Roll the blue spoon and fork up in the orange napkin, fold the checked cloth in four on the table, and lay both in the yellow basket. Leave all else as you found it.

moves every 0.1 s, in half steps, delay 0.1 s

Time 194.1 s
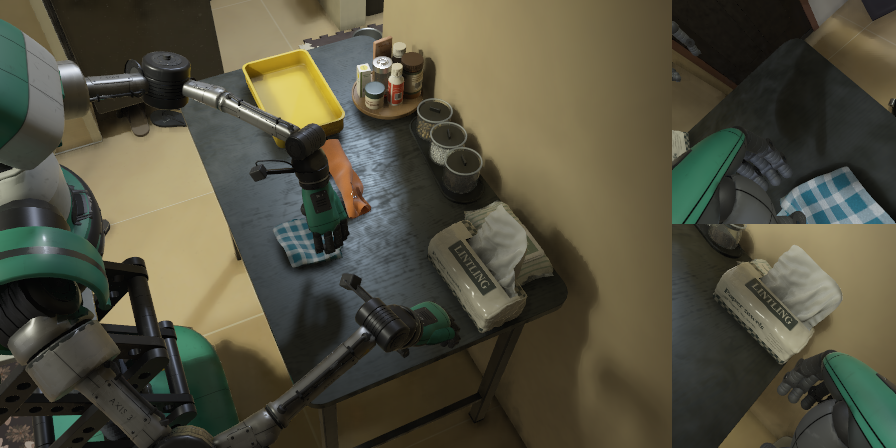C552 R534750380500600499580500560050t515515624i521579625m504579625r487580622l473582609e448712316 L487760446495599516464483592035t515478624i521429625m504429625r487428622l472426609e414702503

L495502515479500492500
hold
L500498500498500499500
hold
hold
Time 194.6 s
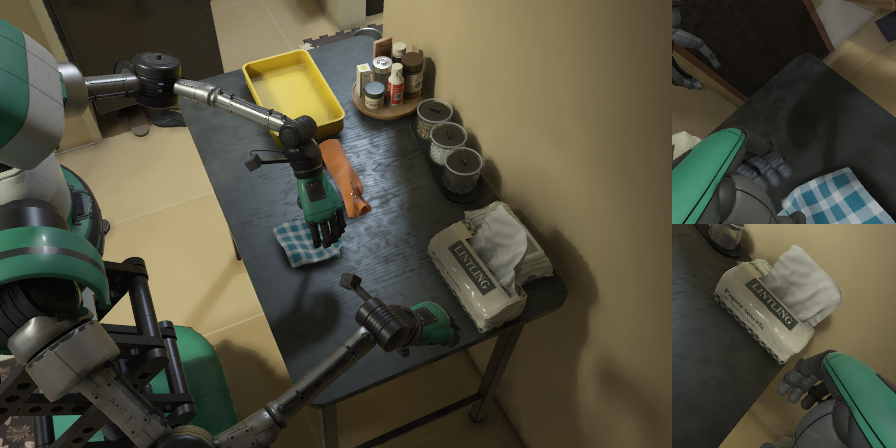C552 R534750380500600499580500560050t515515624i521579625m504579625r487580622l473582609e448712316 L486760448499600503464497593035t515478624i521429625m504429625r487428622l472426609e407706508

hold
hold
L498520487500508500500
L500538477500514500500
L500546477498512499500
L500540487498508499500
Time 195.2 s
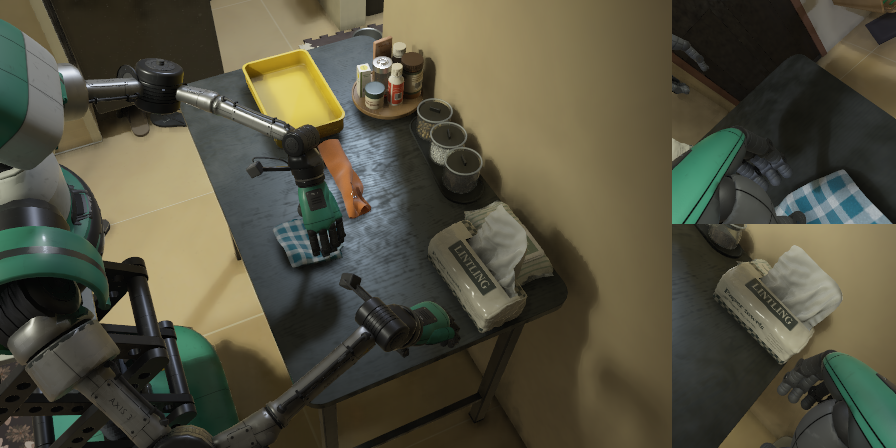C552 R534750380500600499580500560050t515515624i521579625m504579625r487580622l473582609e448712316 L486766445499600503469497595035t515478624i521429625m504429625r487428622l472426609e408708506

L498538493
L499536497
L500536500
L500534500
L500522500
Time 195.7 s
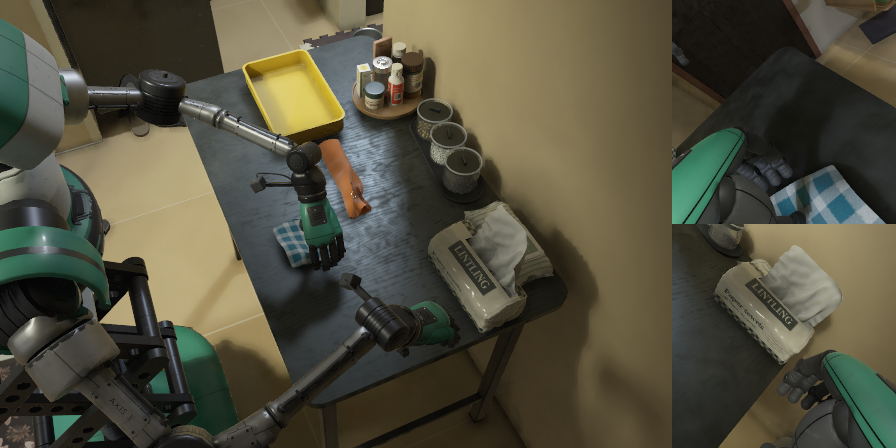C552 R534750380500600499580500560050t515515624i521579625m504579625r487580622l473582609e448712316 L486776444499600502472498596035t515478624i521429625m504429625r487428622l472426609e409712502

hold
Lt500499500
hold
L499504502t500496500i500502500m500503500r500503500l500503500
L499504504t500494500i500504500m500505500r500506500l500506500
L498502506i500504500m500505500e500494506
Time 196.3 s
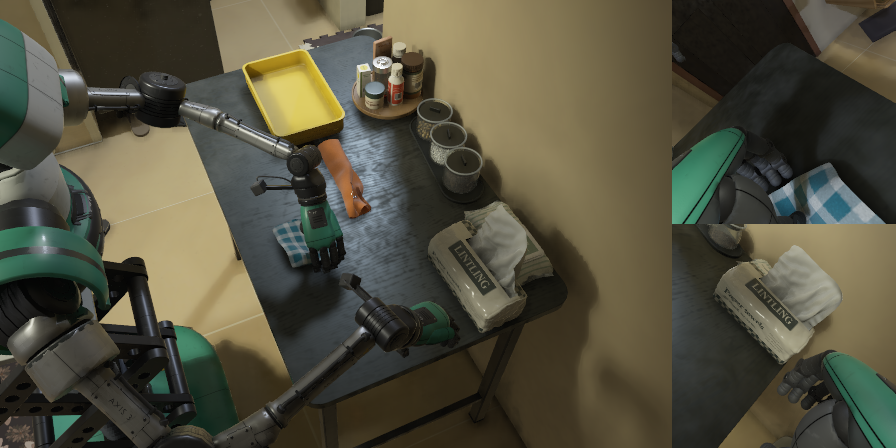C552 R534750380500600499580500560050t515515624i521579625m504579625r487580622l473582609e448712316 L486777444500600503472497596034t515478624i521429625m504429625r487429622l472427609e409713501

L498502506t500494500i500504500m500505500r500506500l500505500
L498502506t500494500i500505500m500505500r500506500l500505500
L498502506t500495500m500505500r500506500l500505500
L498502506t500494500i500505500m500505500r500506500l500505500
L498502506t500494500i500505500m500505500r500506500l500505500
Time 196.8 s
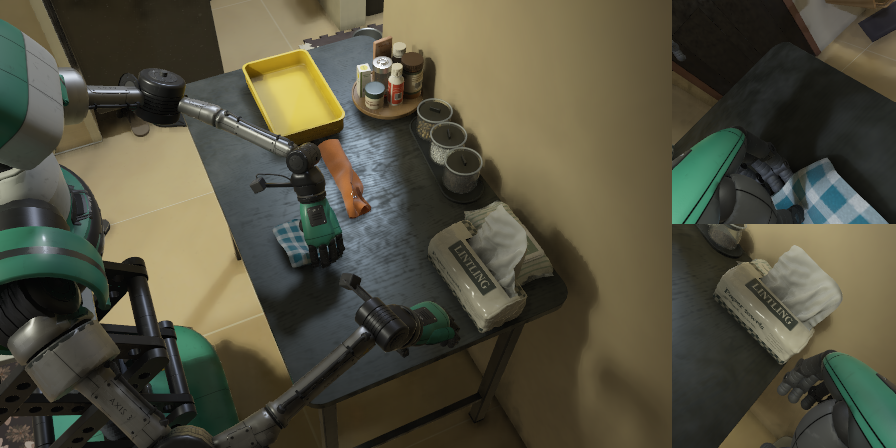C552 R534749380500600499580500560050t515515624i521579625m504579625r487580622l473582609e448712316 L486776445500600503472497596019t515472625i521436625m504438625r487439622l472436609e408712502

L498502506t500494500i500505500m500505500r500506500l500505500
L498502506t500493499i500505500m500506500r500506500l501505500
L497504508t500492499i500506500m500506499r500506499l501505500
L497504508t500492499i500506500m500507499r500506499l500505500
L497504508t500493499i500507499m501508498r500506500l500505500
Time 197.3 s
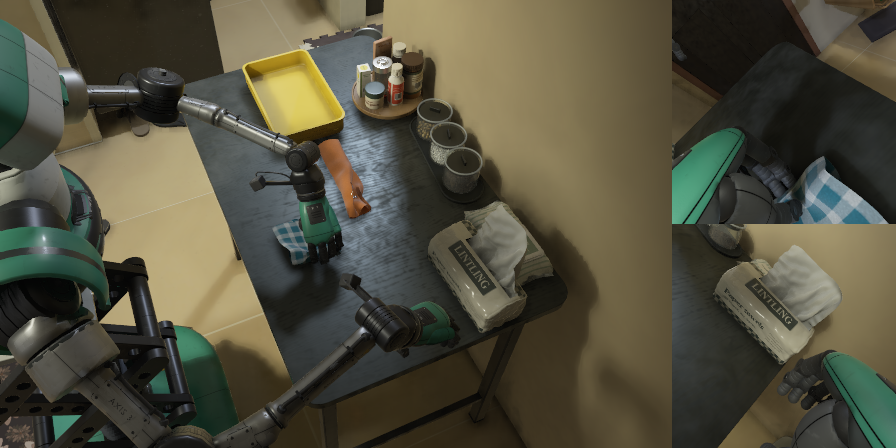C552 R534749380500600499580500560050t515515624i521579625m504579625r487580622l473582609e448712316 L485776446500600502472498596010t515467625i521441626m503442627r487447622l473443609e408712503

L497504509t500499499i500508499m501508499l500505500
Li500508498m501508498l500505500
L497504508i500508498m500502498
L498500506t500492498i500503498m500503498
L497482509t501486497i500505498m500503498
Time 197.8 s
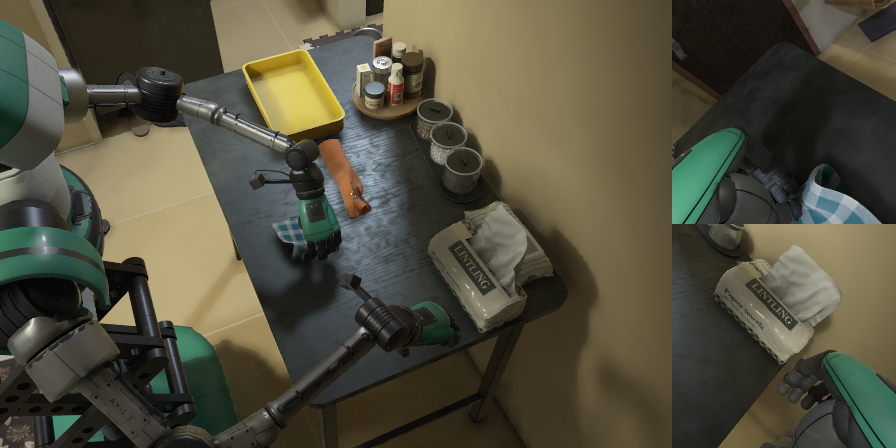C552 R534750380500600499580500560050t515515624i521579625m504579625r487580622l473582609e448712316 L485776448500600502472498596004t515467625i521449626m504448626r487452622l472451609e407712504

L495460513502500501500t501481495i499507497m500505498
L495446513i499508497
L495444515t501485495
L495436515i499510496m501504498
L496426518498500499500
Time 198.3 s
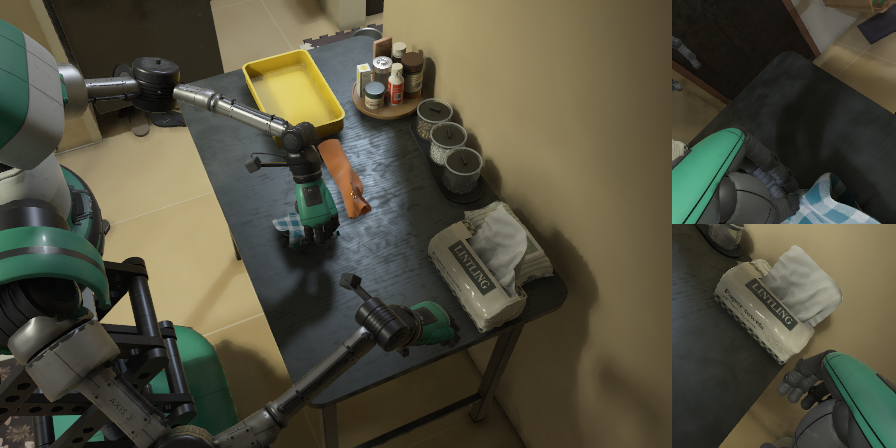C552 R534749380500600499580500560050t515515624i521579625m504579625r487580622l473582609e448712316 L484765451500600503472497596000t515462624i521447626m504449625r487453622l472451609e406709508

L494422517496500501500e494468523
L493422519496500501500
L492424523
L490426528498500499500
L488428538
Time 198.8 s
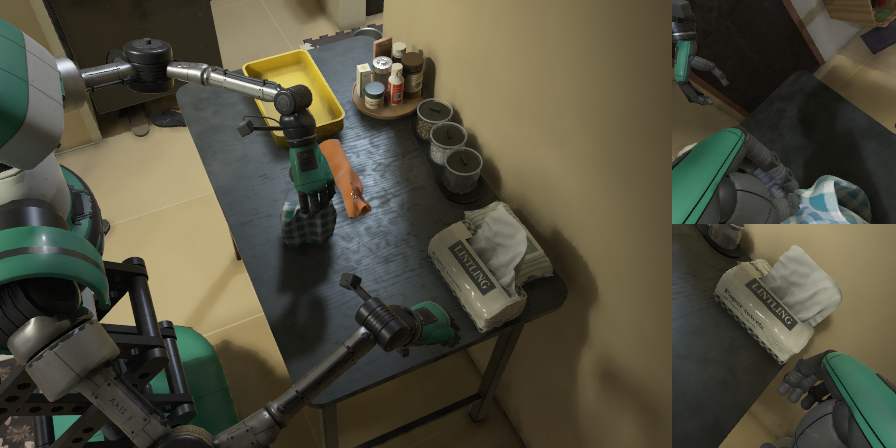C552 R534750380500600499580500560050t515515624i521579625m504579625r487580622l473582609e448711316 L482746456500600500472500596000t515462624i521447626m504449625r487453622l472451609e404701514

L488438540
L490460528
hold
hold
hold
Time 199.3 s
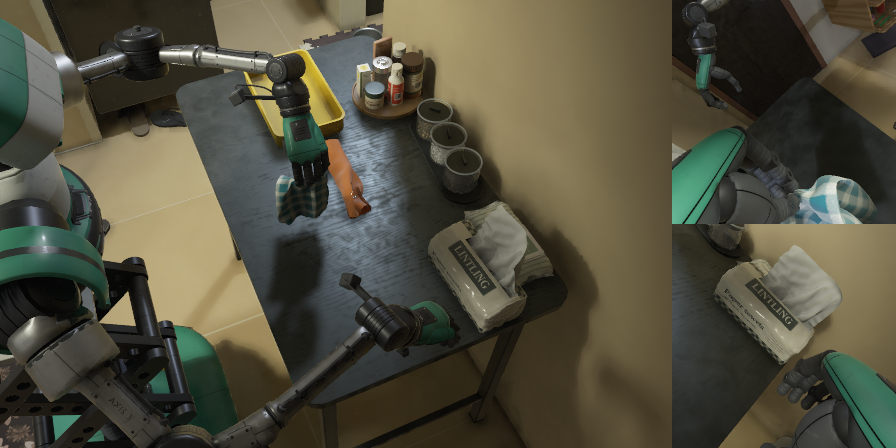C552 R534749380500600499580500560050t515515624i521579625m504579625r487580622l473582609e447711316 L480735463501600500471500596000t515462624i521447626m504449625r487453622l472451609e400697518

hold
hold
hold
hold
hold
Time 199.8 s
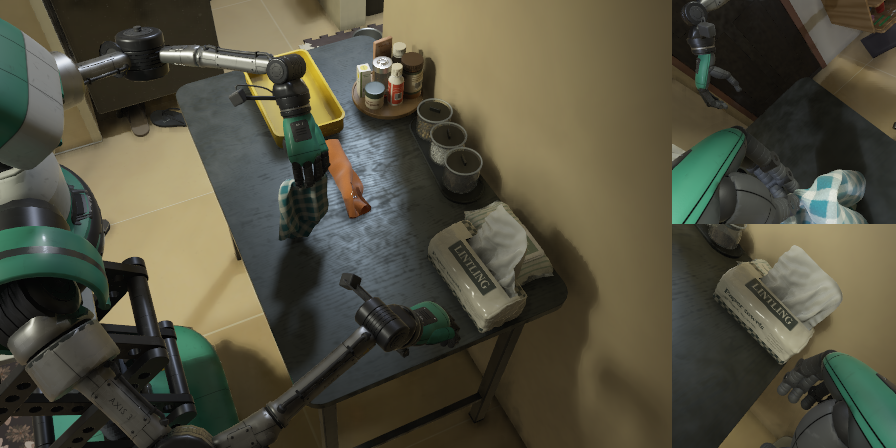C552 R534750380500600499580500560050t515515624i521579625m504579625r487580622l473582609e448711316 L480735463500600500472500596000t515462624i521447626m504449625r487453622l472451609e401697518

hold
hold
hold
hold
hold
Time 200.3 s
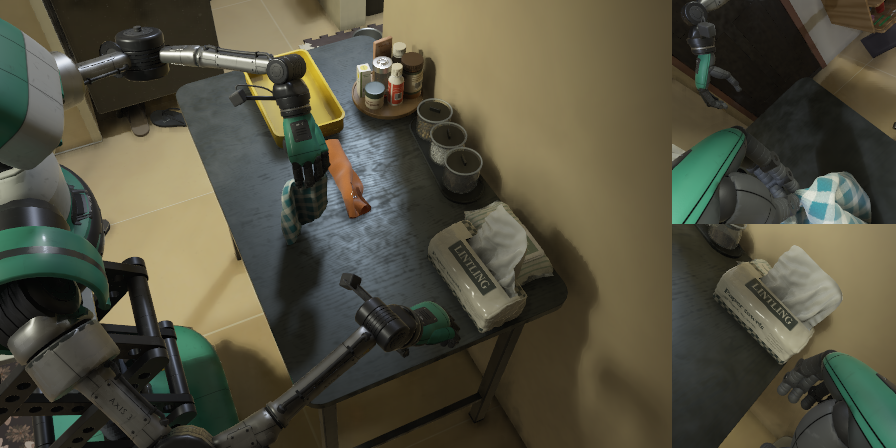C552 R534750380500600499580500560050t515515624i521579625m504579625r487580622l473582609e448711316 L480735463500600500472500596000t515462624i521447626m504449625r487453622l472451609e401697518

hold
hold
hold
hold
hold
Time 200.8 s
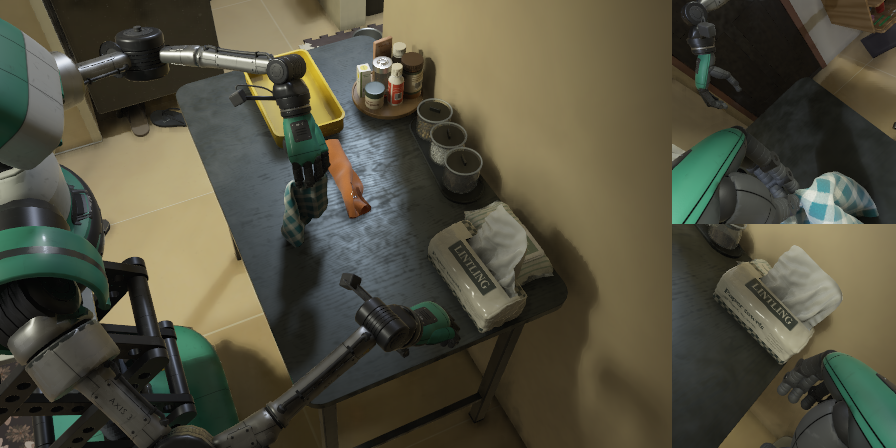C552 R534750380500600499580500560050t515515624i521579625m504579625r487580622l473582609e448711316 L480735463500600500472500596000t515462624i521447626m504449625r487453622l472451609e401697518

hold
hold
hold
hold
hold
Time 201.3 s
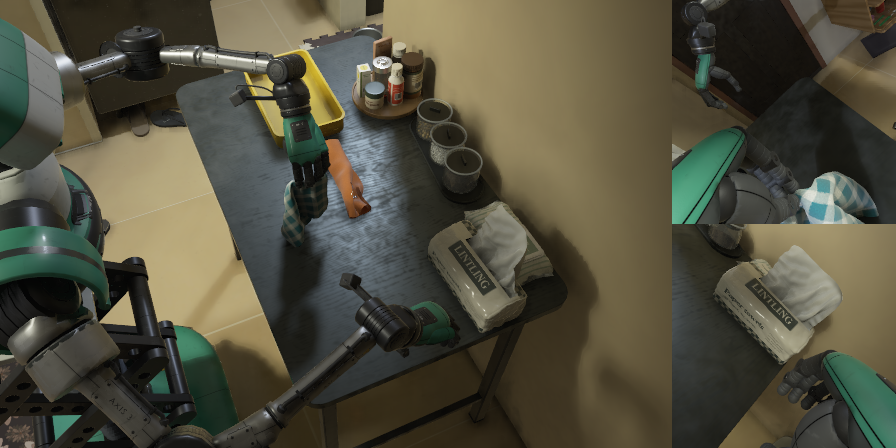C552 R534750380500600499580500560050t515515624i521579625m504579625r487580622l473582609e448711316 L480735463500600500472500596000t515462624i521447626m504449625r487453622l472451609e401697518

hold
L521478482503496491500
L544456467508490479500
L557448459510488474500e529472485
L560456462510488474500
L567470469509492476500
